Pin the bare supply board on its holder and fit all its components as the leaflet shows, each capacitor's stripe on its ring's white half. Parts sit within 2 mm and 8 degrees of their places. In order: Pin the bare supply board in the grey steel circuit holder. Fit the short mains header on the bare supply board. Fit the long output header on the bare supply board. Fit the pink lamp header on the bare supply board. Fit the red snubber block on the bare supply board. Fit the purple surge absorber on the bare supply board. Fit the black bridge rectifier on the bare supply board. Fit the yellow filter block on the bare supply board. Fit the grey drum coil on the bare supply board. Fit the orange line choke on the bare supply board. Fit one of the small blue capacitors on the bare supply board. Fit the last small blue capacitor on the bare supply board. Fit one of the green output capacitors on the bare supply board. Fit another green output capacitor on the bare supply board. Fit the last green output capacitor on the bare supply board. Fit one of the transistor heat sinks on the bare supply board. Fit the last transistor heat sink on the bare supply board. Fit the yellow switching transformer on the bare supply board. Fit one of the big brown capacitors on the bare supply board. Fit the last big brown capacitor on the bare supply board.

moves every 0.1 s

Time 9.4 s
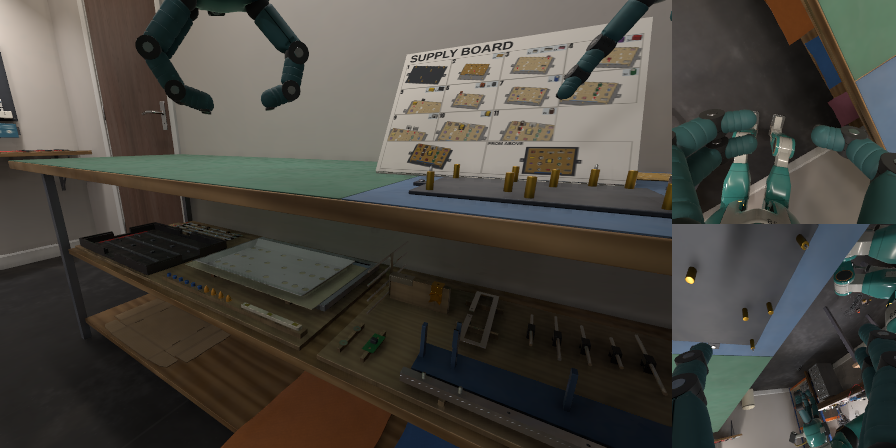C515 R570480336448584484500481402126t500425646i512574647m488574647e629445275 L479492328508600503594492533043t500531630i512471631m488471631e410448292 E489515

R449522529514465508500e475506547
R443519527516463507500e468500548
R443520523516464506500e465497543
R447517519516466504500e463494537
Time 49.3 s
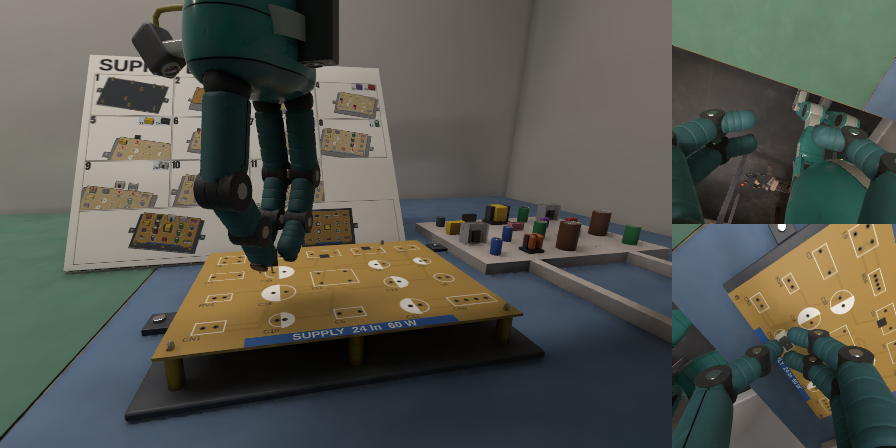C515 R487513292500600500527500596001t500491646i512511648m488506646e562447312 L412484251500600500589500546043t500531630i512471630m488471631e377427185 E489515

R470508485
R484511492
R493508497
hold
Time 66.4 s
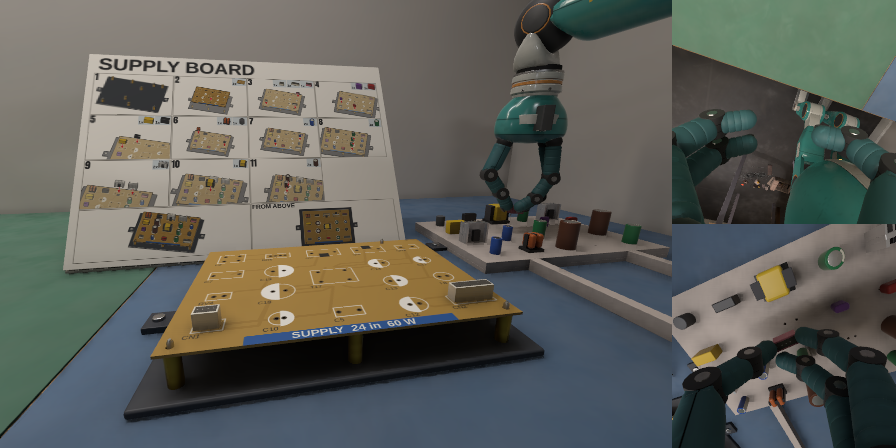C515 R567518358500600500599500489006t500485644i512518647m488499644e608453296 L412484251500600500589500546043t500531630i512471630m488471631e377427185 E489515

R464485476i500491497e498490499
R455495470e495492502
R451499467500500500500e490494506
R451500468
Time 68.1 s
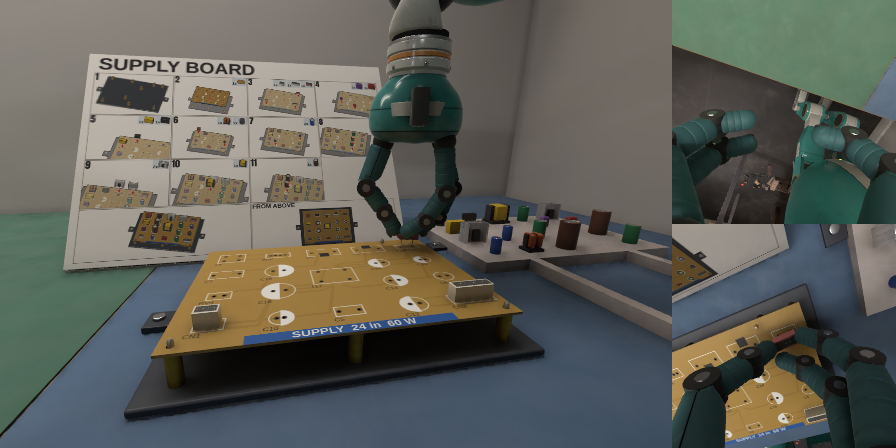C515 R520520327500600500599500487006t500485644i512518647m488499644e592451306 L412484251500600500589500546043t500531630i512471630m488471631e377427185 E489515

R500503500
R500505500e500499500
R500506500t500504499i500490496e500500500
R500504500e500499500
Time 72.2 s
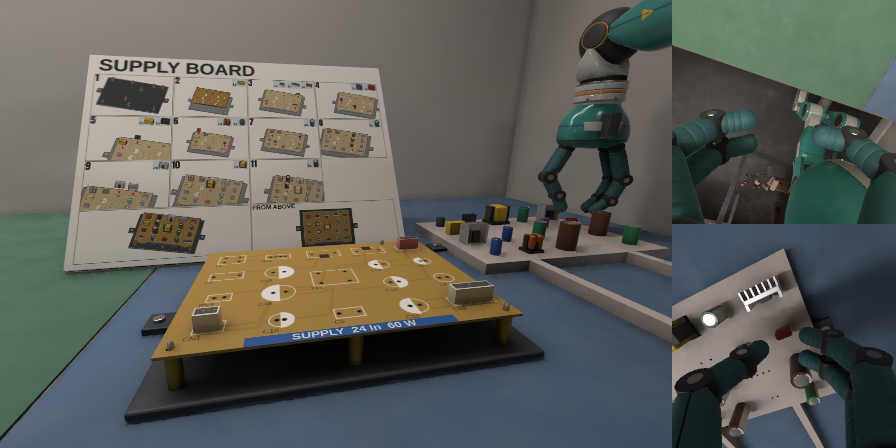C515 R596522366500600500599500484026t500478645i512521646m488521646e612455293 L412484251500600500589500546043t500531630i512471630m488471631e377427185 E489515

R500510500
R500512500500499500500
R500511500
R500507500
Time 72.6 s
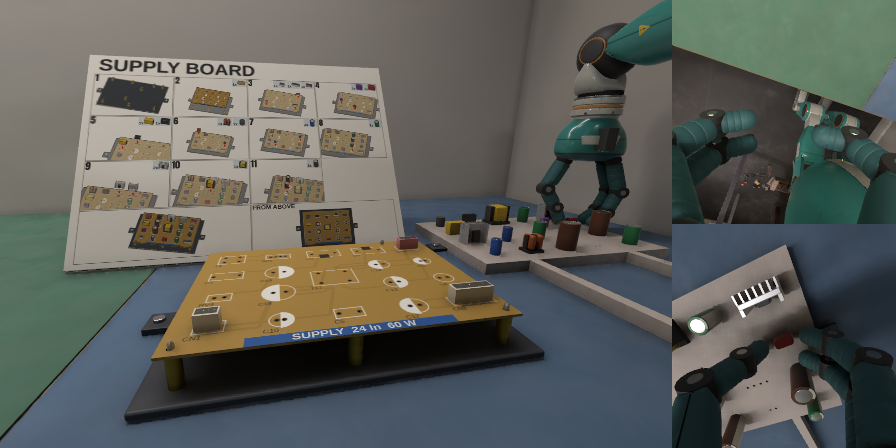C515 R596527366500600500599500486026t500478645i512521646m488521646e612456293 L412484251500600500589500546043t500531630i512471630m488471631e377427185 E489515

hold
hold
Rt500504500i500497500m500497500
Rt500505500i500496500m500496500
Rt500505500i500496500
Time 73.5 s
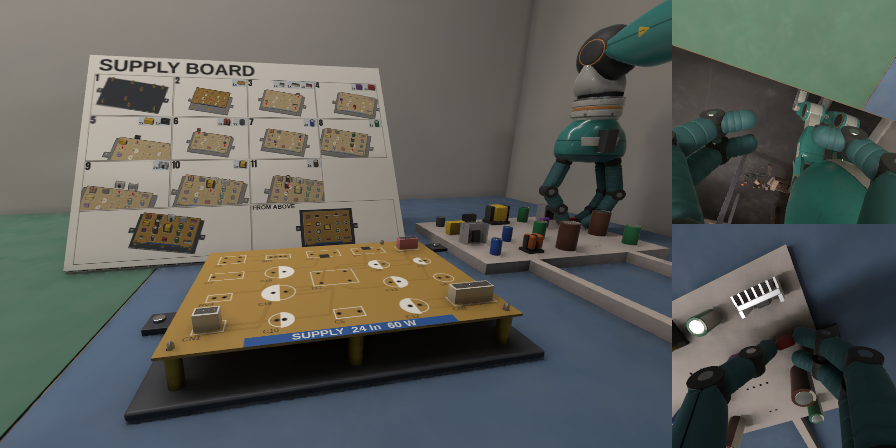C515 R596527366500600500599500486012t500486646i512516647m488514646e612457293 L412484251500600500589500546043t500531630i512471630m488471631e377427185 E489515

Rt500499500i500501500m500496501
Rm500496501
Rm500495500
Rm500494500
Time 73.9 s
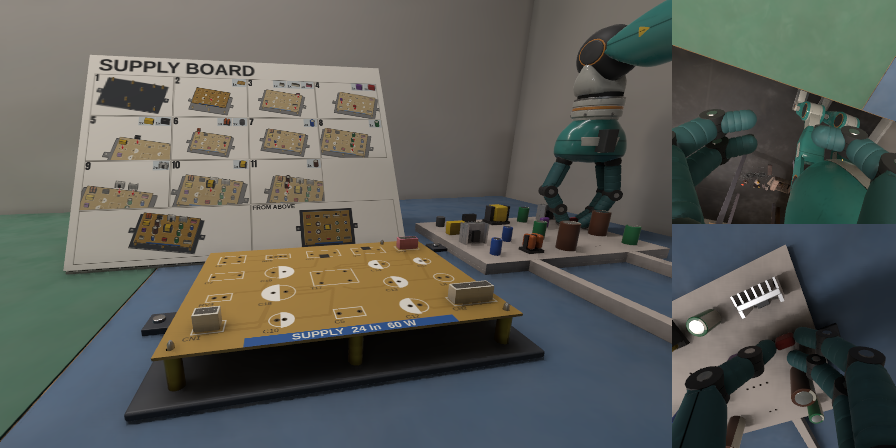C515 R596527366500600500599500486011t500484646i512517647m488509647e612457293 L412484251500600500589500546043t500531630i512471630m488471631e377427185 E489515

Rt500502499i500499499m500498499
Rt500506498i500496499m500497499
Rt500510496i500493498m500495497
R500499500t500510496i500492497m500494497
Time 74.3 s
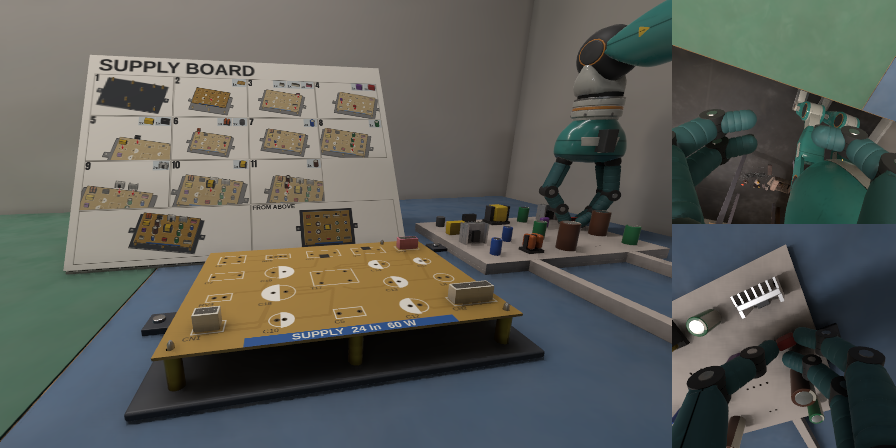C515 R596527366500600500599500486005t500488645i512517647m488504645e612457293 L412484251500600500589500546043t500531630i512471630m488471631e377427185 E489515

R500491500i500491497
R499481499
R494473495t500506498i500490497
R487471489
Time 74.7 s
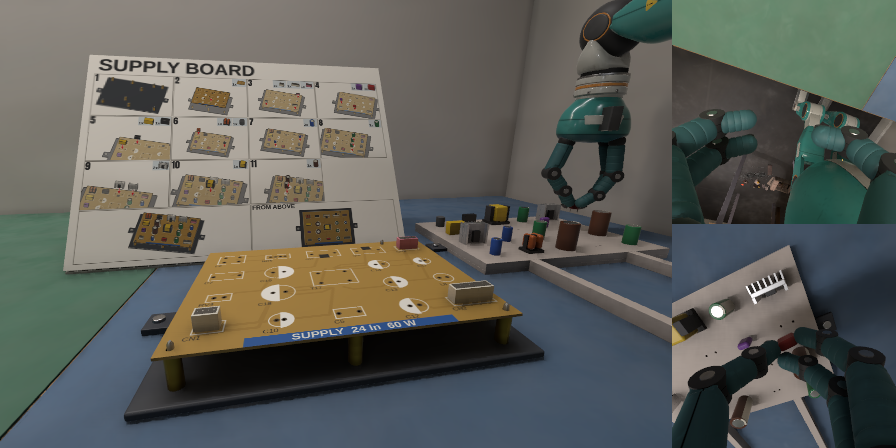C515 R594518365500600500599500486003t500489644i512517647m488501644e612454292 L412484251500600500589500546043t500531630i512471630m488471631e377427185 E489515

R473481479
R461493470
R456500466
R455501465e504494494
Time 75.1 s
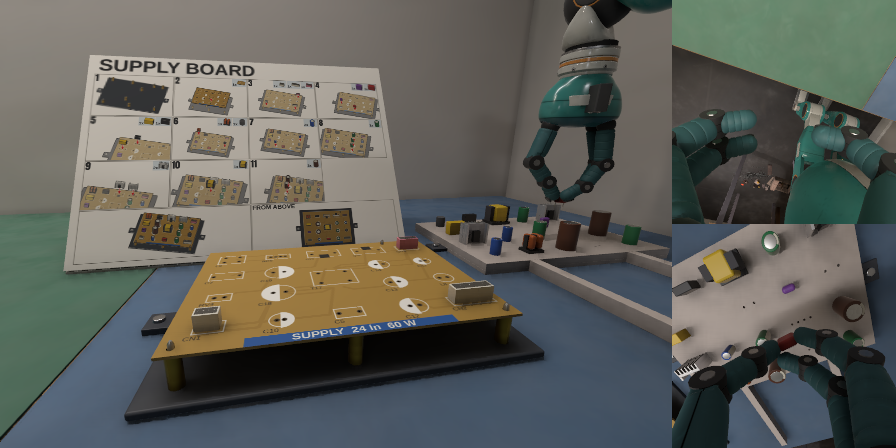C515 R577515351500600501599500486003t500488645i512517647m488501643e616450288 L412484251500600500589500546043t500531630i512471630m488471631e377427185 E489515

R454501465e500493498
R455501465
R455501465
R455501465
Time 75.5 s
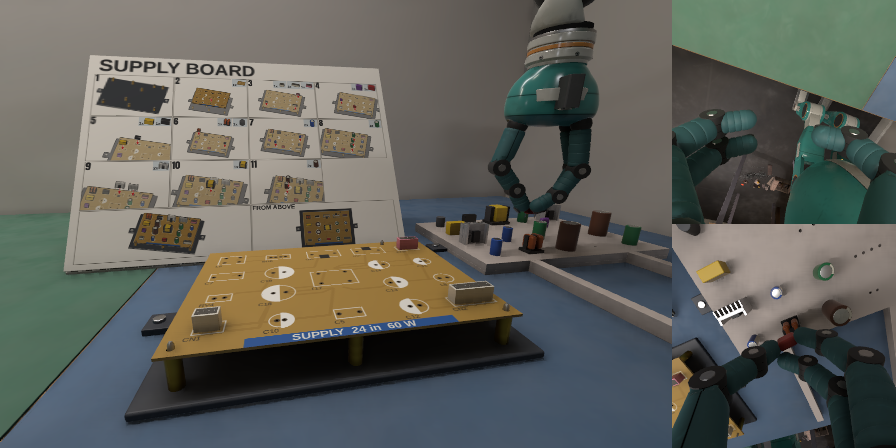C515 R558515336500600501599500486003t500488645i512517647m488501643e616448288 L412484251500600500589500546043t500531630i512471630m488471631e377427185 E489515

R455501465
R455501465e484498514
R454500466500501500500e480497517
R454500465e477498519
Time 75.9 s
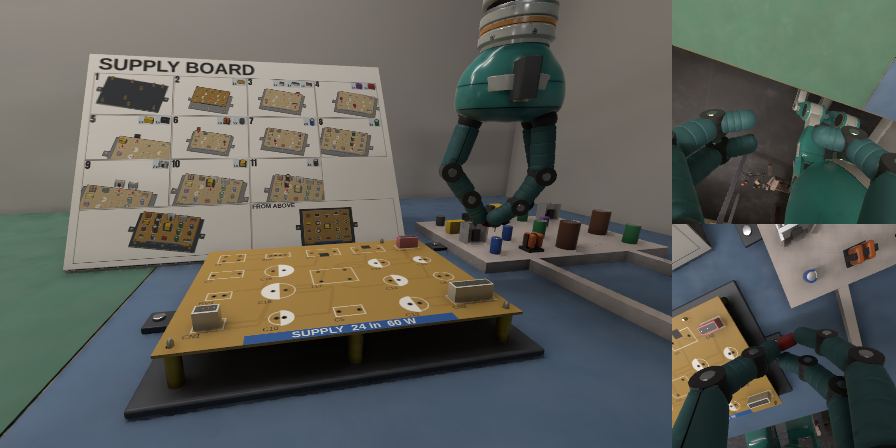C515 R537515320500600501599500485003t500488645i512517647m488501643e609447294 L412483251500600500589500546043t500531630i512471630m488471631e377427185 E489515

R455501465e473497520
R455501465499500501500
R455501465i500489496
R455501465
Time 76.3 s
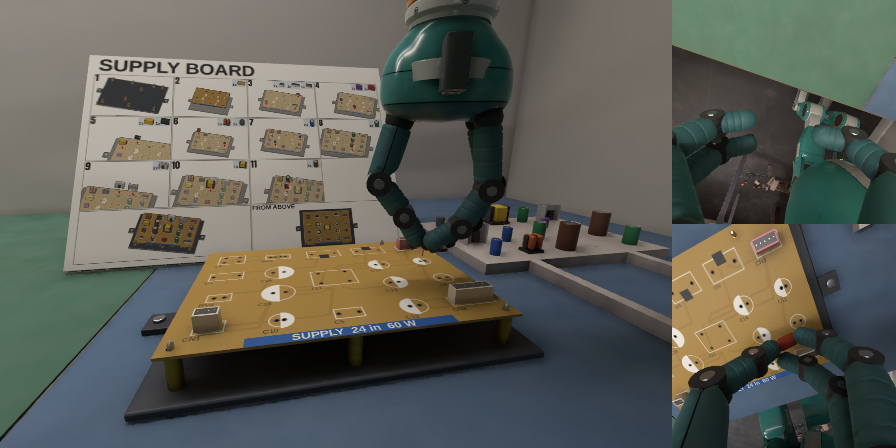C515 R518515304500600501599500485003t500488645i512517647m488501643e594447303 L412484251500600500589500546043t500531630i512471630m488471631e377427185 E489515

R458502467
R462503471e458499514
R474507480
R486511489
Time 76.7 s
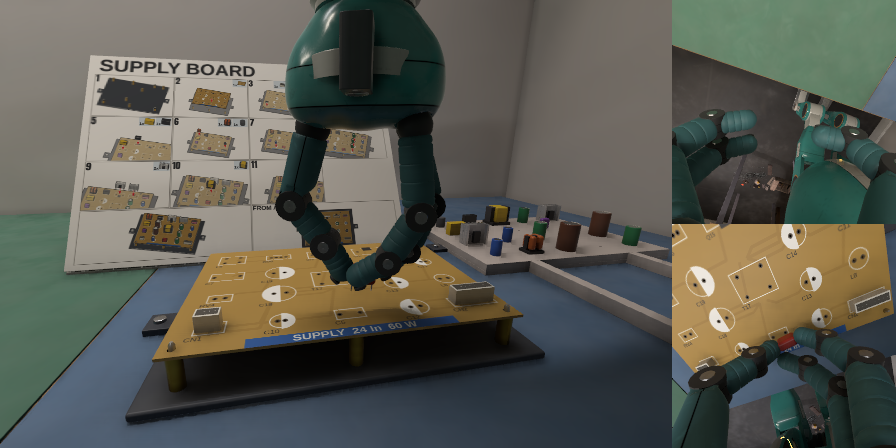C515 R504518293500600501599500485003t500488645i512516647m488501643e577447310 L412484251500600500589500546043t500531630i512471630m488471631e377427185 E489515

R495509496
hold
hold
R500500500
hold
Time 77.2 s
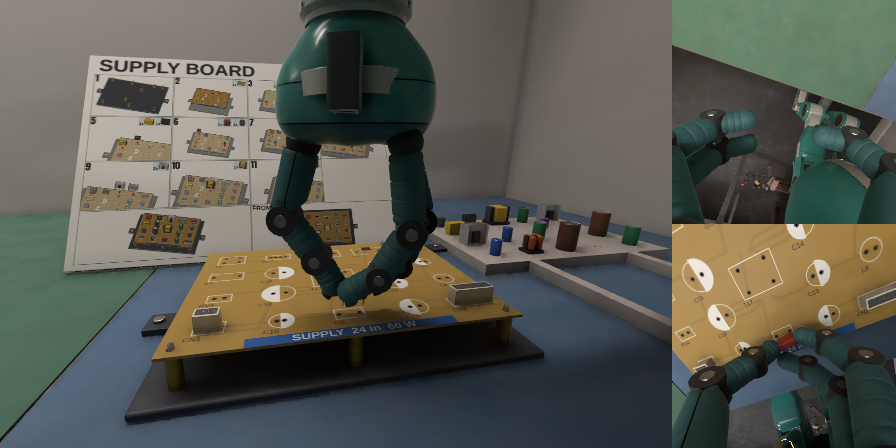C515 R503519293500600500599500485003t500488645i512516647m488501643e575449310 L412484251500600500589500546043t500531630i512471630m488471631e377427185 E489515

R498501501500502500500
R497501501500504500500
R498502501500503500500
R500502501
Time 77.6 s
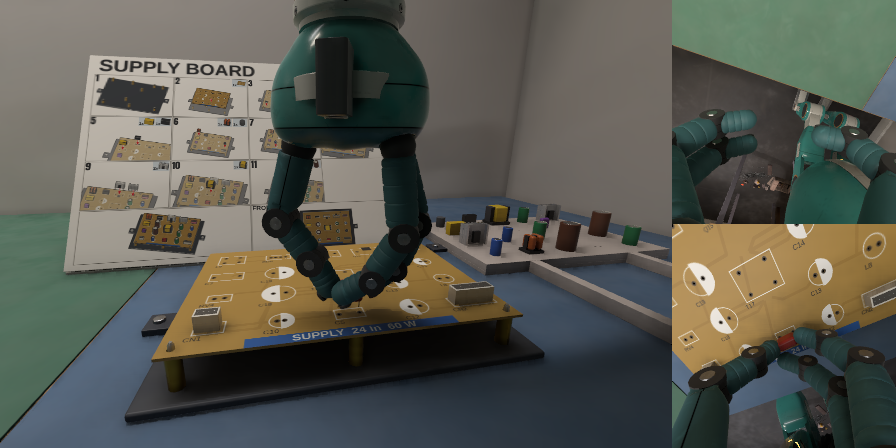C515 R502520293500600500598500481003t500488645i512516647m488501643e574449311 L412484251500600500589500546043t500531630i512471630m488471631e377427185 E489515

R500502500
R500502500
R500504500
R500506500
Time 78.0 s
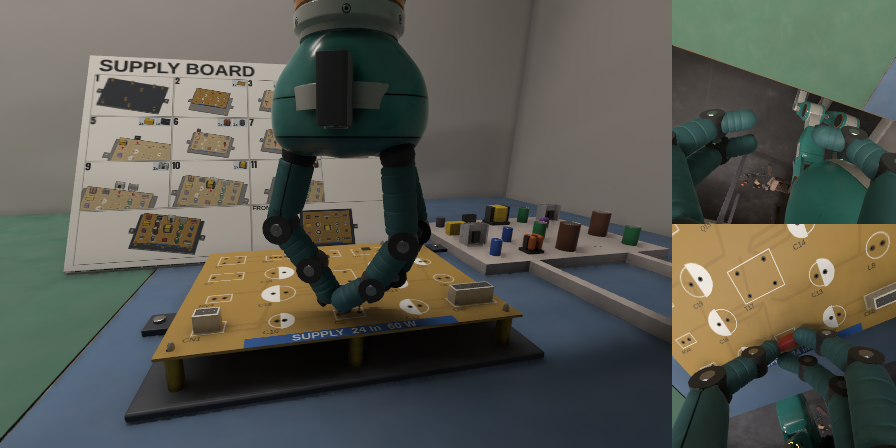C515 R502521293500600500598500481003t500488645i512516646m488501643e574450311 L412484251500600500589500546043t500531630i512471630m488471631e377427185 E489515

hold
hold
hold
R500500500t500505498i500492497
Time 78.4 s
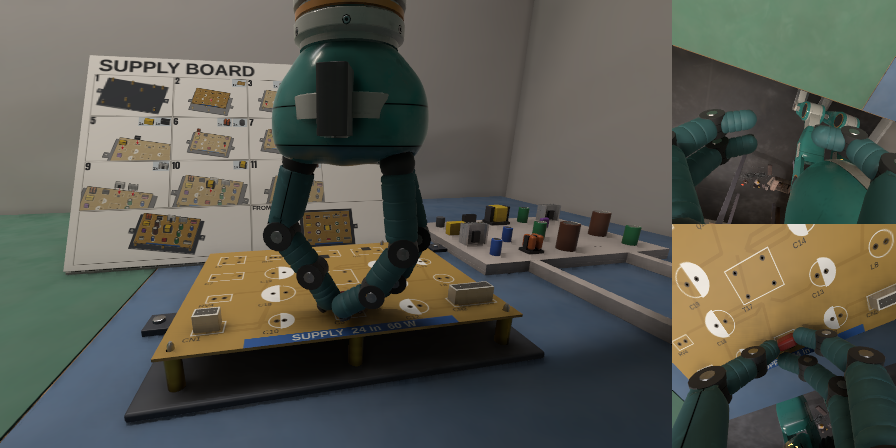C515 R502522293500600500598500481003t500488645i512516646m488501643e574450311 L412484251500600500589500546043t500531630i512471630m488471631e377427185 E489515

Rt500502499i500497499
Rt500499500i500501500m500501500
Rt500498500i500502500m500502500
Rt500497500i500503500m500504500
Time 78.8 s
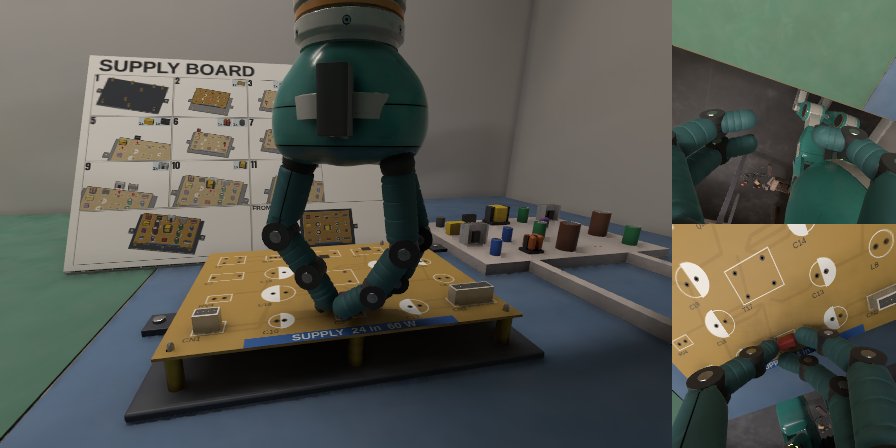C515 R502522293500600500598500481006t500486645i512518647m488502643e574450311 L412484251500600500589500546043t500531630i512471630m488471631e377427185 E489515

Rt500496500i500504500m500505501
Rt500495500i500505500m500513502
Rt500496500i500502500m500513502
Rt500497500i500498500m500511502
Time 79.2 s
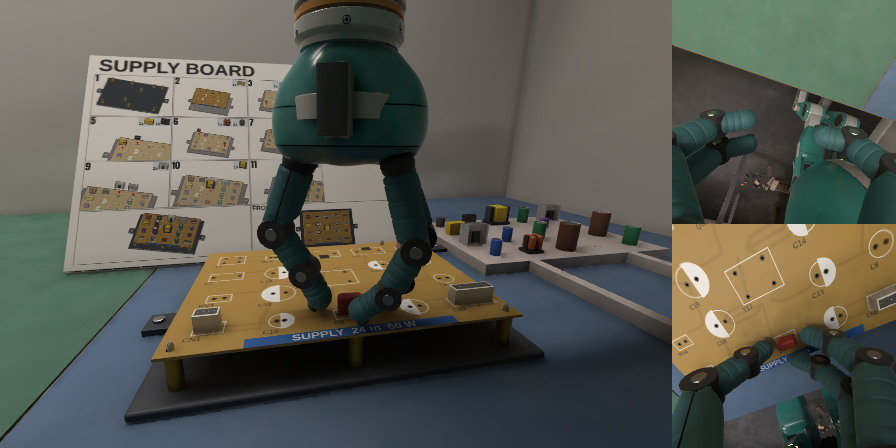C515 R502522293500600500598500481020t500481645i512522646m488514645e574450311 L412484251500600500589500546043t500531630i512471630m488471631e377427185 E489515

Rm500507501
R500499500
R500495500m500502501
R500491500
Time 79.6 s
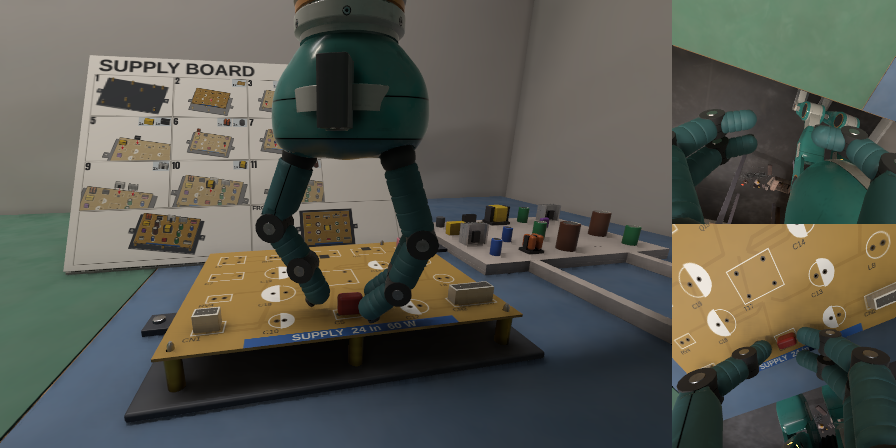C515 R502521293500600500598500481022t500480645i512519646m488519646e574450311 L412484251500600500589500546043t500531630i512471630m488471631e377427185 E489515

R500489500
R500490500
R500494500
hold
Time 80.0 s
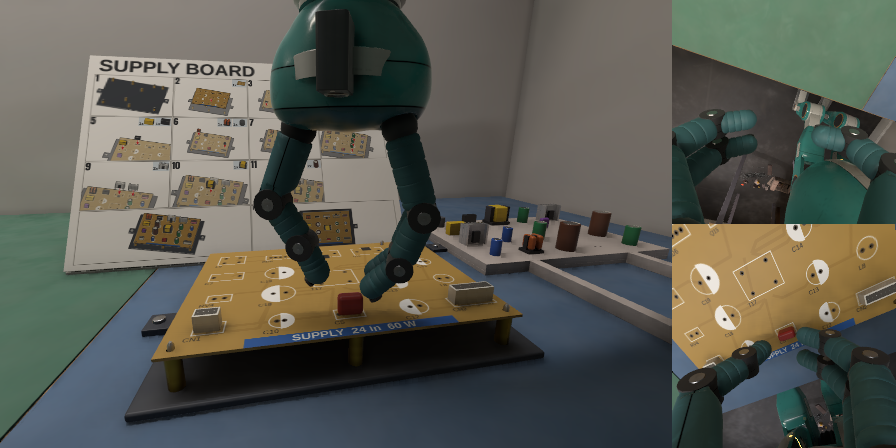C515 R502517293500600500598500481022t500480645i512519646m488519647e575448310 L412484251500600500589500546043t500531630i512471630m488471631e377427185 E489515

hold
hold
R506497505500504500500t500504500i500495500m500496500
R514494512500509500500
R525496522500515500500t500501500i500499500m500498500
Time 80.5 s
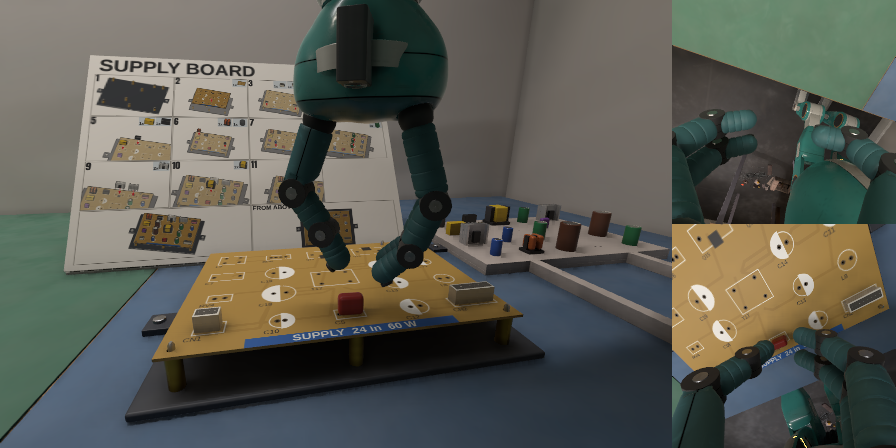C515 R507516297500600500596500472015t500483645i512516646m488516647e579447309 L412484251500600500589500546043t500531630i512471630m488471631e377427185 E489515

R535499531500521500500t500504499i500497499m500496499e539496486
R541501536500524500500t500501500i500499500m500498500
R543501538500525500500t500505499i500496499m500496499
R544501539500527500500t500507498i500494498m500494498
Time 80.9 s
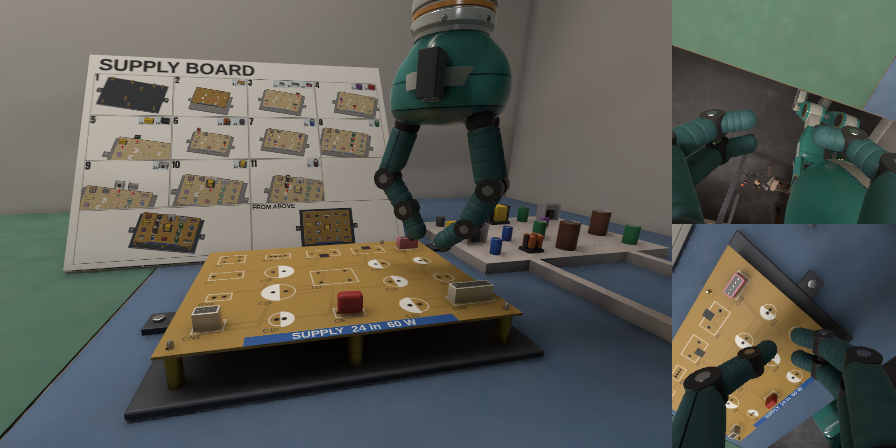C515 R525516313499600500579500439010t500486645i512514646m488513646e596447302 L412484251500600500589500546043t500531630i512471630m488471631e377427184 E489515

R544501539500527500500t500499501i500500501m500501500
R543501539500526499500i500502501
R544501539500526499500e518499486
R543501539500527500500e516499487
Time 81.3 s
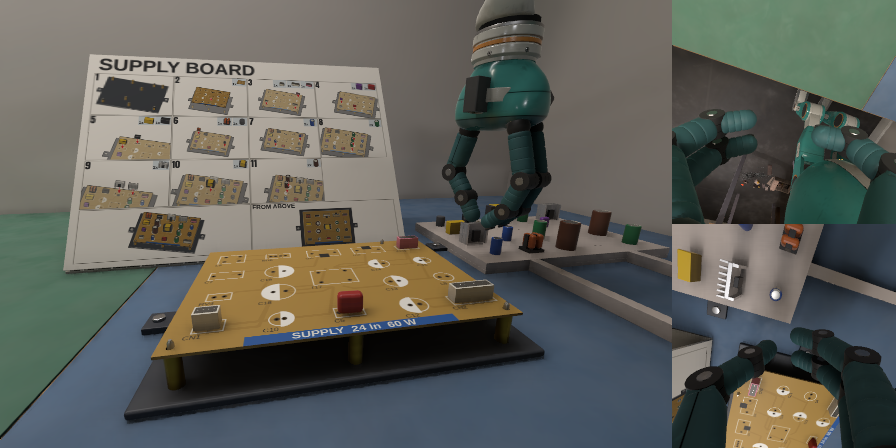C515 R544516331500600500548500412012t500485646i512514646m488514646e608447295 L412484251500600500589500546043t500531630i512471630m488471631e377427184 E489515

R543500539501527500500e512500490
R544501538501526499500
R544501538500526500500
R543502539500526500500
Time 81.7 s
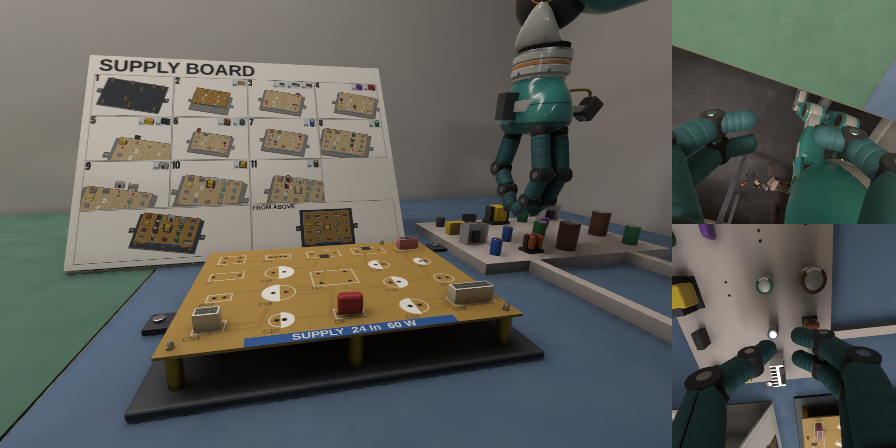C515 R561517346499600499514500401013t500484646i512514647m488514646e612448292 L412484251500600500589500546043t500531630i512471630m488471631e377427185 E489515

R543501539501526499500
R540502536501525499500
R536503533500523500500
R525508523500516500500
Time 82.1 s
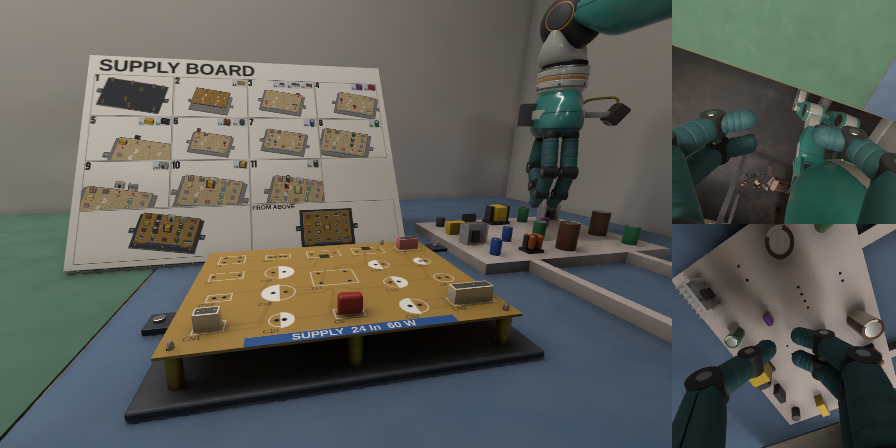C515 R578518362499600499476499403013t500484646i512514647m488514646e610451294 L412484251500600500589500546043t500531630i512471630m488471631e377427185 E489515

R514512513501508499500
R505509505501503499500
R501503501
hold
hold
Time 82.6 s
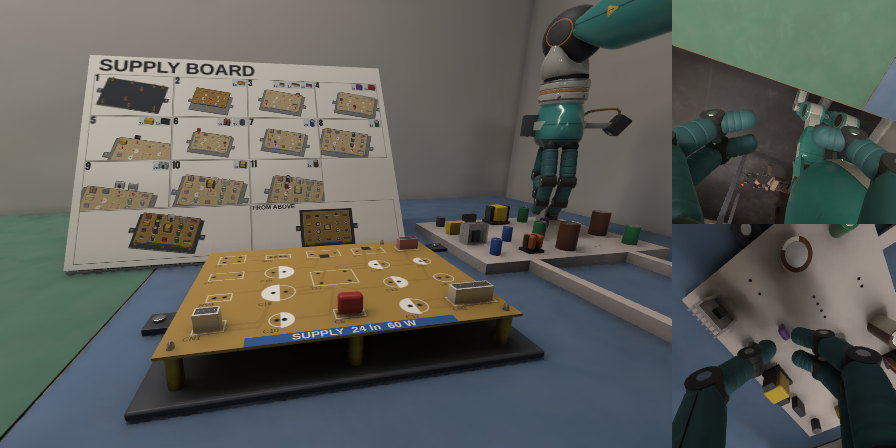C515 R582521365500600500469500405013t500484646i512514647m488514646e608453296 L412484251500600500589500546043t500531630i512471630m488471631e377427185 E489515

R500504500
R501509500500501500500
R501512500
R500511500
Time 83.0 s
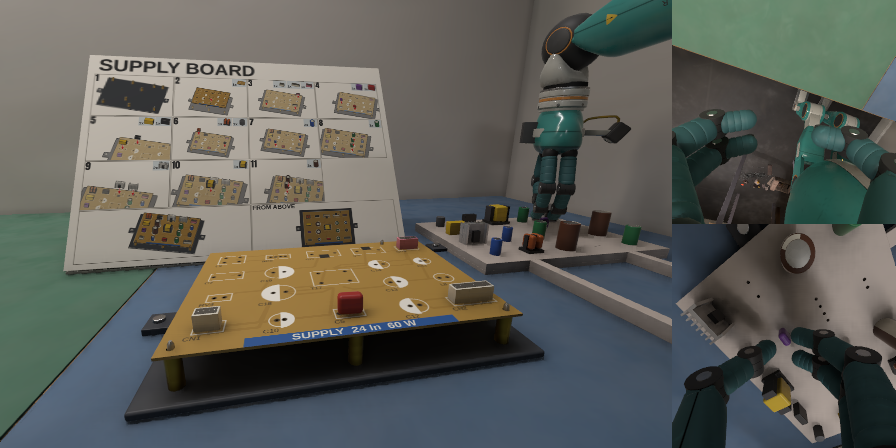C515 R582524365500600500468500405013t500484646i512514647m488514646e609454296 L412484251500600500589500546043t500531630i512471630m488471631e377427185 E489515

R500507500
hold
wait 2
Rt500505500i500495500m500496500
hold
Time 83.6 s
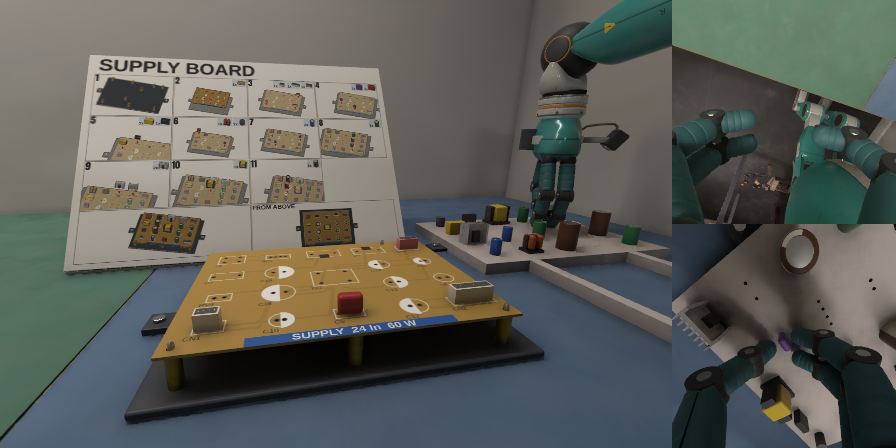C515 R583526365500600500468500405012t500485646i512514647m488514646e608455296 L412484251500600500589500546043t500531630i512471630m488471631e377427185 E489515

Rt500505500i500495500m500495500
Rt500505500i500495500m500495500
Rt500505500i500495500m500495500
Rt500501500i500499500m500495500
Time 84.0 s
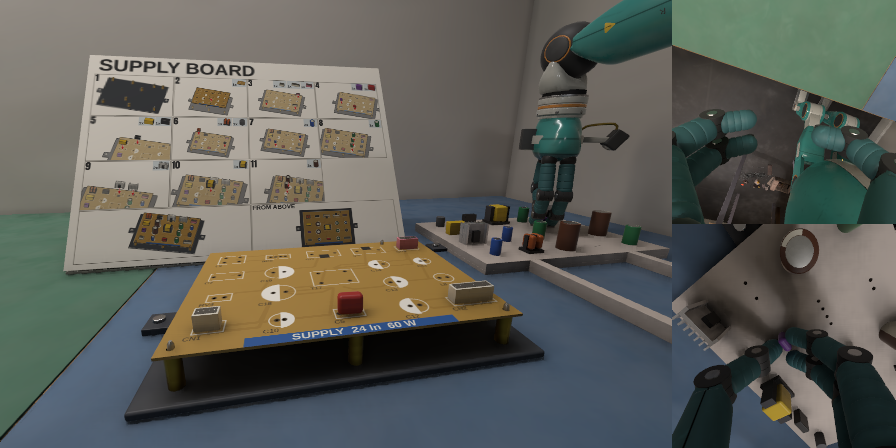C515 R582526365500600500468500405001t500490646i512509647m488508647e609455296 L412484251500600500589500546043t500531630i512471630m488471631e377427185 E489515

Rt500502499i500497499m500499500
Rt500505498i500495498m500499499
R500495500e500494499
R500486500m500499499
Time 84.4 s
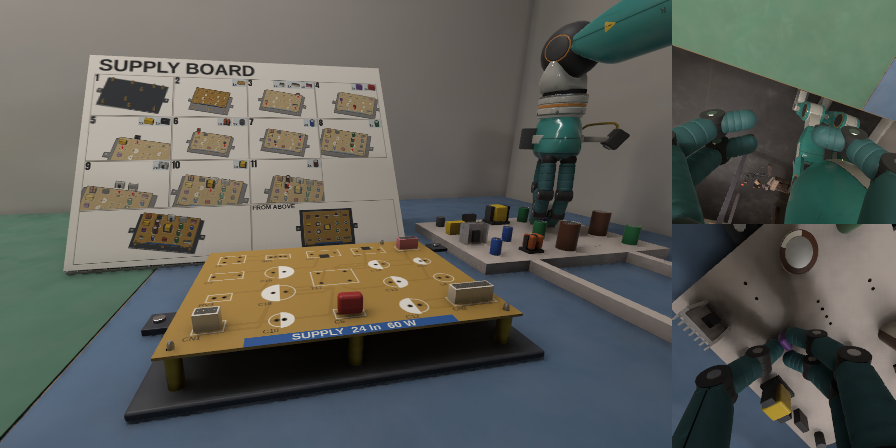C515 R582525365500600500468500405000t500491646i512509647m488506646e608454296 L412484251500600500589500546043t500531630i512471630m488471631e377427185 E489515

R493479496
R482476489
R470480481
R458490474
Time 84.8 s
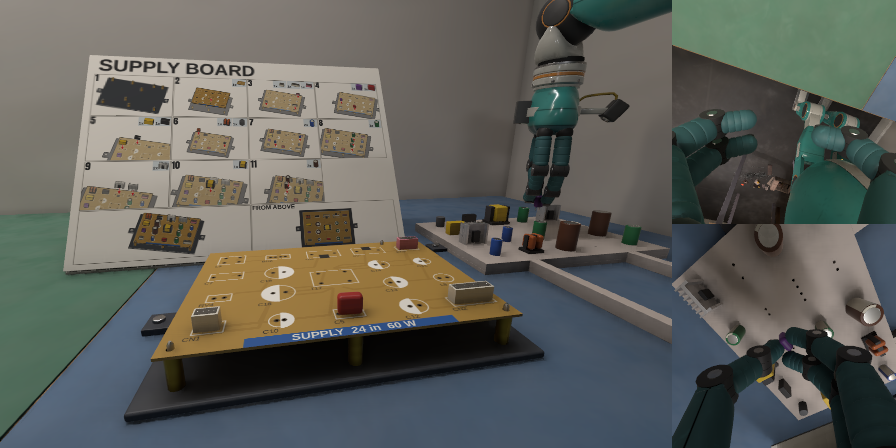C515 R577517362500600500468500405000t500492646i512510647m488505645e609450294 L412484251500600500589500546043t500531630i512471630m488471631e377427185 E489515

R452498471
R451500470
R450500470e491493505
R450500470
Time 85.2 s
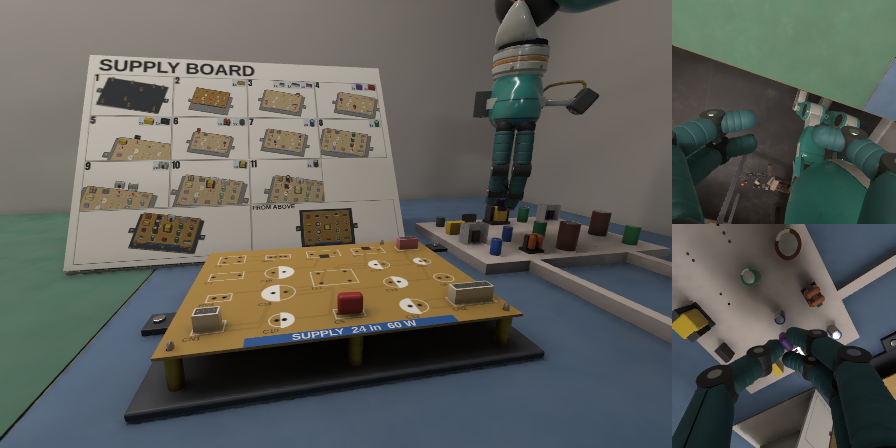C515 R554515347500600500468501405000t500492646i512510647m488505645e607447295 L412484251500600500589500546043t500531630i512471630m488471631e377427185 E489515

R450500470
R450500470
R450500469
R451499469
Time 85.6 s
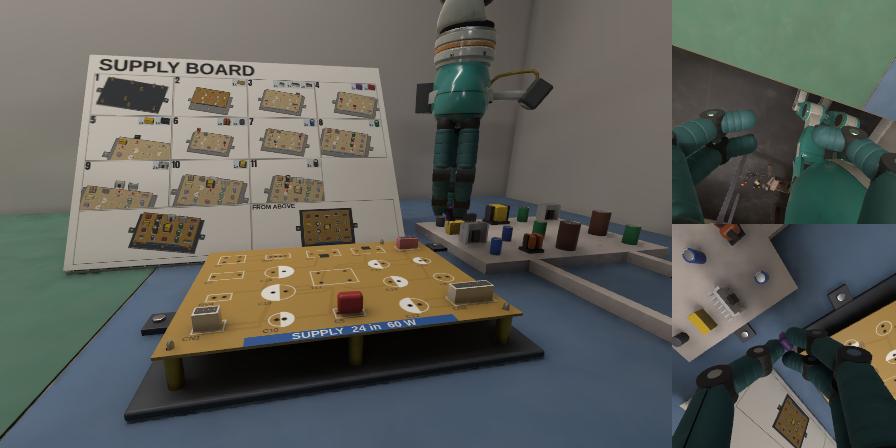C515 R531515333501600500468500405000t500492646i512510647m488505645e598446301 L412484251500600500589500546043t500531630i512471630m488471631e377427185 E489515

R450499470500499501500e469497515
R450500470e464496515
R451500469e461497514
R451499470e459496512
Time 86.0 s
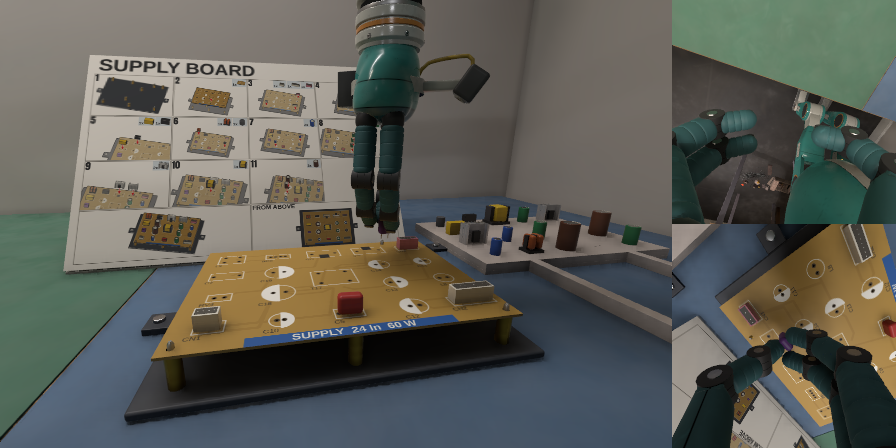C515 R510515320500600501468501405000t500492646i512510647m488505645e583445308 L412484251500600500589500546043t500531630i512471630m488471631e377427185 E489515

R450500470
R450499470
R452500470
R455501472
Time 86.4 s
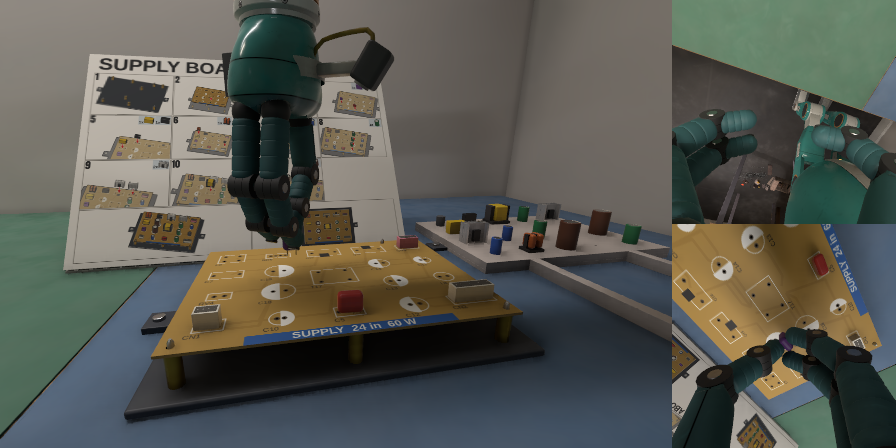C515 R488515306500600501468501405000t500492646i512510647m488505645e562444311 L412484251500600500589500546043t500531630i512471630m488471631e377427185 E489515

R464505478
R478510486
R490511494
R497506498
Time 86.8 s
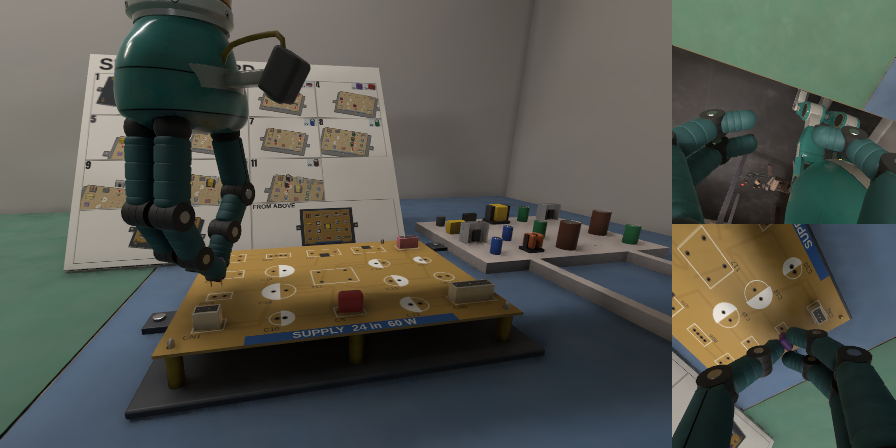C515 R477518299500600501468501405000t500492646i512510647m488505645e550446311 L412484251500600500589500546043t500531630i512471630m488471631e377427185 E489515

hold
hold
R501501501499504500500
R502503502499507500500
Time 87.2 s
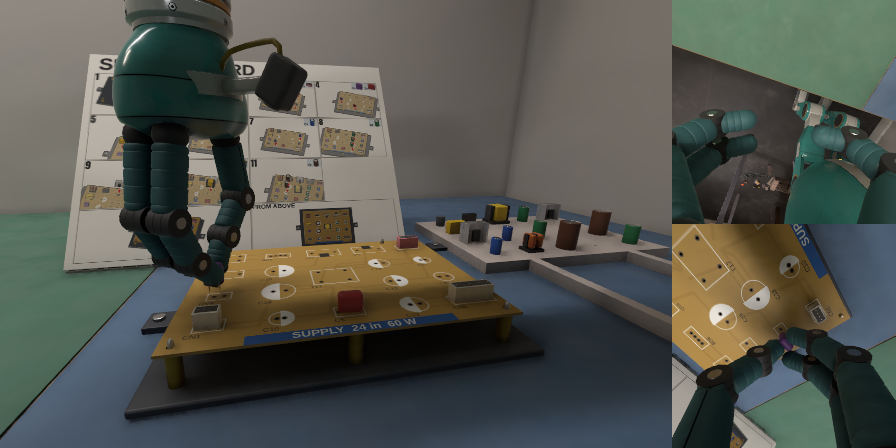C515 R477519300500600500465500406000t500492646i512510647m488505645e550447311 L412484251500600500589500546043t500531630i512471630m488471631e377427185 E489515

R502504501500505500500
R501503500
R500502500
R500502500
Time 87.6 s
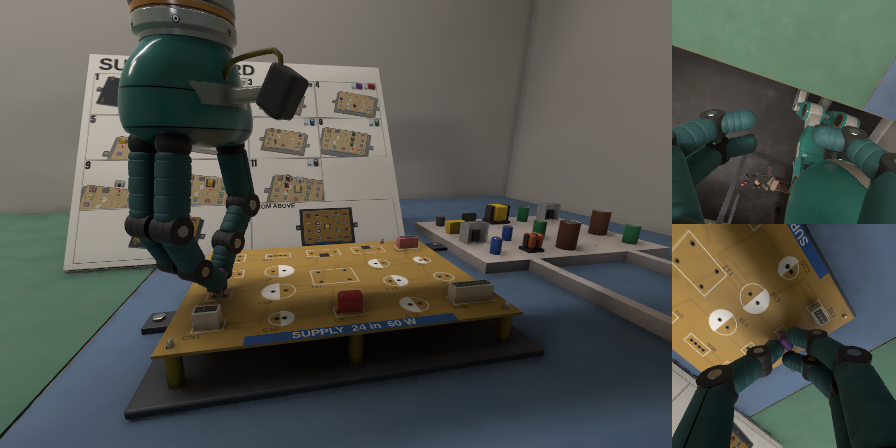C515 R477520300500600500462500407000t500492646i512510648m488505645e550447312 L412484251500600500589500546043t500531630i512471630m488471631e377427185 E489515

R500504500i500494497
R500506500
hold
hold
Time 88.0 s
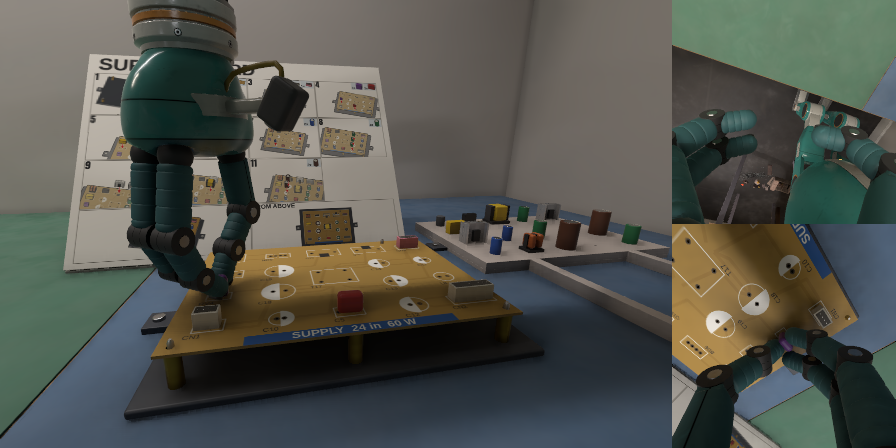C515 R477521300500600500462500407000t500492646i512509647m488505645e550448312 L412484251500600500589500546043t500531630i512471630m488471631e377427185 E489515

hold
Rt500502499i500497499
Rt500499500i500499500
Rt500498500i500501500m500502500
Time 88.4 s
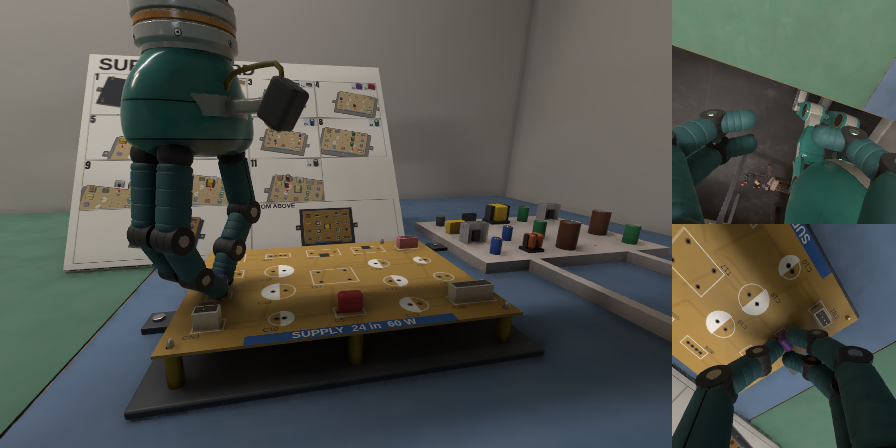C515 R477521300500600500462500407000t500491646i512510647m488505645e550448312 L412484251500600500589500546043t500531630i512471630m488471631e377427185 E489515

Rt500497500i500503500m500503500
Rt500496500i500504500m500505500
Rt500493500i500507500m500507501
Ri500504500m500507501
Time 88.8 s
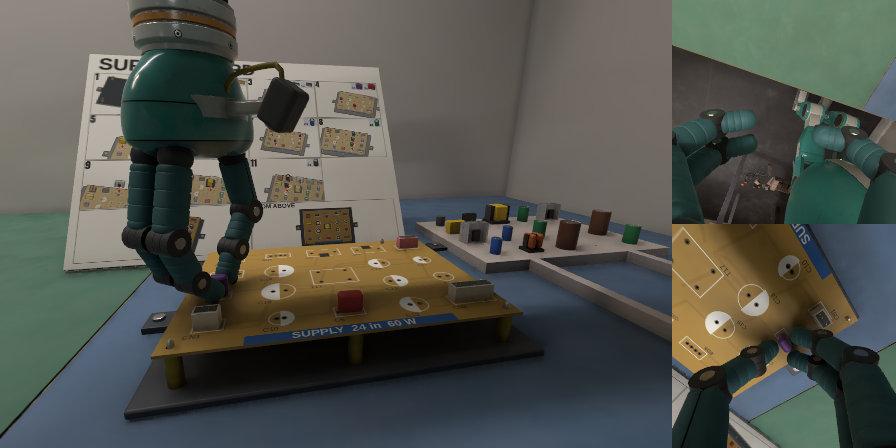C515 R477522300500600500462500407010t500485646i512515647m488511646e550448312 L412484251500600500589500546043t500531630i512471630m488471631e377427185 E489515

Rt500497500
hold
Rm500502500
R501495501
R503486502
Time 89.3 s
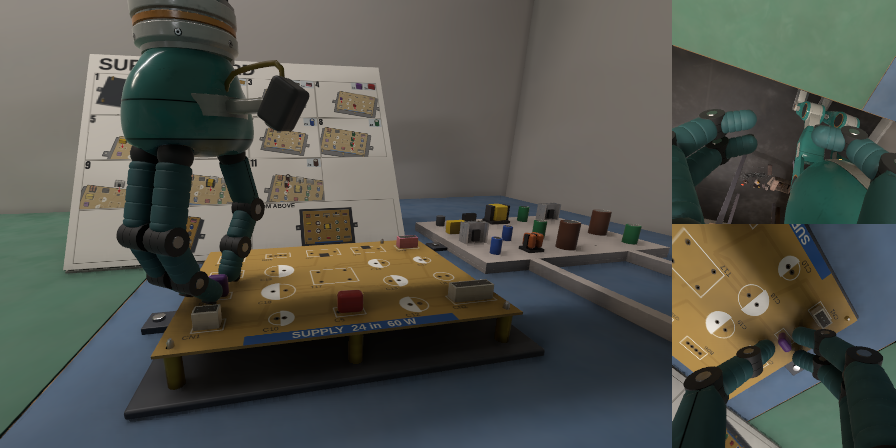C515 R478521300500600500462500407015t500483646i512516647m488515646e550448312 L412484251500600500589500546043t500531630i512471630m488471631e377427185 E489515

R513483509500497500500e515488499
R529487519500494500500
R541493527500492500500
R547498532500490500500
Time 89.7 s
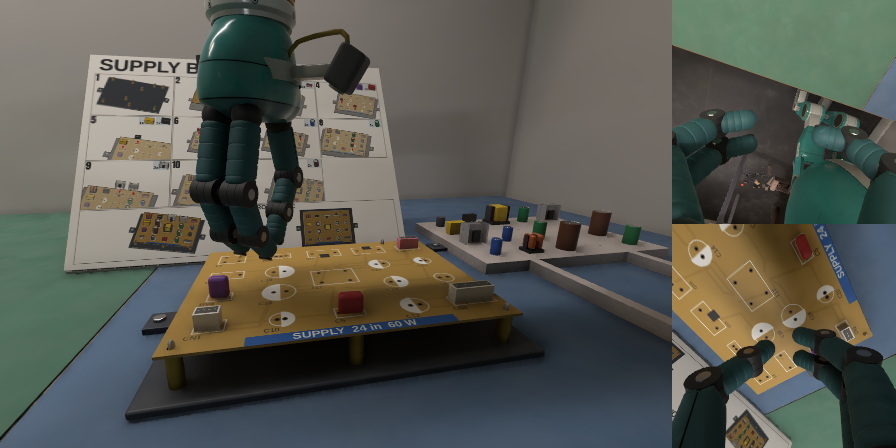C515 R489515307500600500469500405015t500483646i512516647m488516646e563445311 L412484251500600500589500546043t500531630i512471630m488471631e377427185 E489515

R549501534500489500500
R549502535500490499500
R548501536500490499500e539502490
R547501538500490500500e534501489
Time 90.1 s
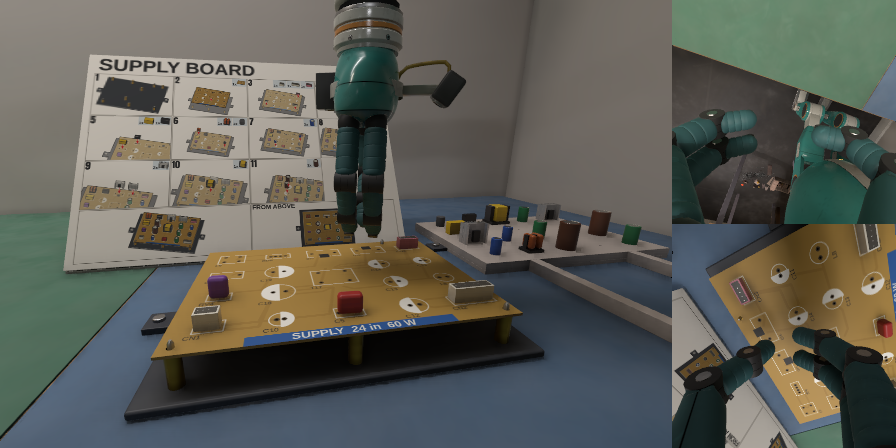C515 R510516323500600500485500401015t500483646i512516647m488516646e583447308 L412484251500600500589500546043t500531630i512471630m488471631e377427184 E489515

R545501539501490500500
R544502540501491499500
R542501541500491499500
R542501542500490500500
